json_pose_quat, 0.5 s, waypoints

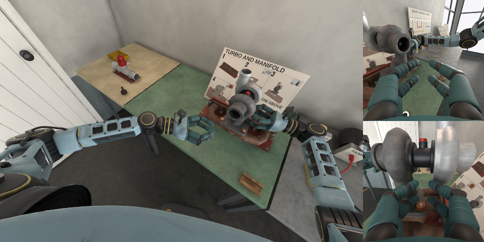R 549 -204 176, 31 95 -5, 95 -31 0, 18, tips 19 -17 132, 19 17 131, -19 17 131, -19 -19 132. L 402 -32 210, 15 -98 -14, -99 -15 0, 18, tips 19 18 131, 19 -17 131, -19 -17 131, -19 17 131. Base. Head 11 54. Camera 127 16 632, 57 12 -81, 20 -98 0
{"right": {"position": [0.549, -0.204, 0.176], "rotation": [0.406, -0.587, -0.424, -0.557], "gripper": 0.018, "thumb": [0.019, -0.017, 0.132], "index": [0.019, 0.017, 0.131], "middle": [-0.019, 0.017, 0.131], "ring": [-0.019, -0.019, 0.132]}, "left": {"position": [0.402, -0.032, 0.210], "rotation": [0.427, 0.574, -0.491, 0.498], "gripper": 0.018, "thumb": [0.019, 0.018, 0.131], "index": [0.019, -0.017, 0.131], "middle": [-0.019, -0.017, 0.131], "ring": [-0.019, 0.017, 0.131]}, "base": [0.000, 0.000, 0.000], "head": [0.200, 0.943]}

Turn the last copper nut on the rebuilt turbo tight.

{"right": {"position": [0.526, -0.214, 0.176], "rotation": [0.406, -0.586, -0.424, -0.558], "ring": [-0.019, -0.017, 0.131]}, "left": {"position": [0.400, -0.032, 0.210], "rotation": [0.426, 0.574, -0.492, 0.497], "middle": [-0.019, -0.018, 0.131]}}
